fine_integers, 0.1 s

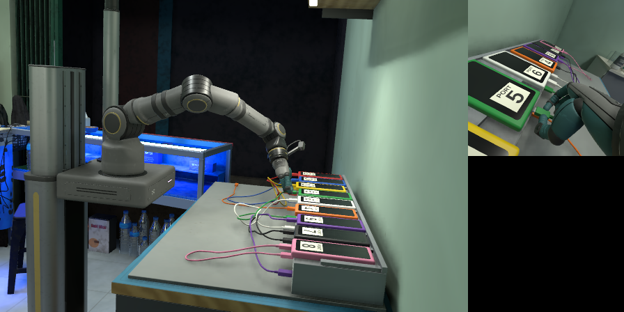R 588 44 924, 39 -3 -92, -7 -100 0, 3, tips 14 28 90, 15 49 92, 5 38 53. Base. Camera 612 -1247 1250, -16 97 -17, 98 17 6
58827,4407,92362,30631,-1097,6223,275,1374,2769,9004,1509,4857,9237,533,3752,5322,0,0,0

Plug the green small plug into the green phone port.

58997,4402,92338,30603,-1228,6222,0,1774,4869,7704,2009,2757,7637,532,3744,5449,12,6,0
